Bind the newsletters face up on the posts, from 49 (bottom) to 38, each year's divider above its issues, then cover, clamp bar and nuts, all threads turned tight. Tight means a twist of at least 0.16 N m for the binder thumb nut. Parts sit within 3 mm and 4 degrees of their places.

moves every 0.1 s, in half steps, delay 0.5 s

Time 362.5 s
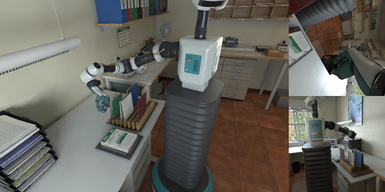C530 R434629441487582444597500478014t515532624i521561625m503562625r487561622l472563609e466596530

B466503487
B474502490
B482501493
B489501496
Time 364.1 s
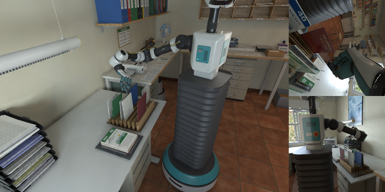C530 R457629502481582446594500467014t515532624i521561625m503562625r487561622l472563609e500595587

B484486500
B490492500
hold
hold
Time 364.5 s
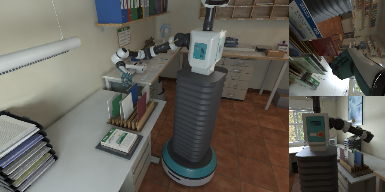C530 R457629519481582446594500467014t515532624i521561625m503562625r487561622l472563609e499596603

hold
hold
hold
hold
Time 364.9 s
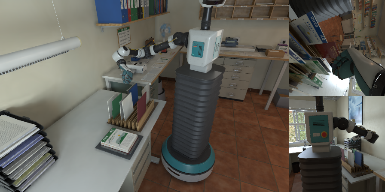C530 R457629529481582446594500467014t515532624i521561625m503562625r487561622l472563609e499596613

hold
hold
hold
R502508499
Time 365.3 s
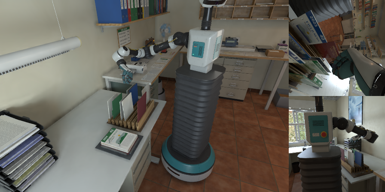C530 R457629527481582446594500467014t515532624i521561625m503562625r487561622l472563609e499596613

R500520500499498498500
R497540502499496494500
R494554501498496492500
R496562500498494492500
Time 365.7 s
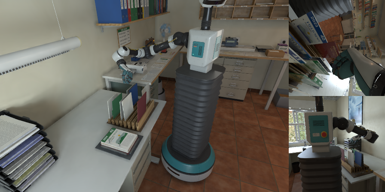C530 R457629528481582446594500467014t515532624i521561625m503562625r487561622l472563609e499596613

R499560498497494495500
R503548498498496497500
R506534499
R511518498
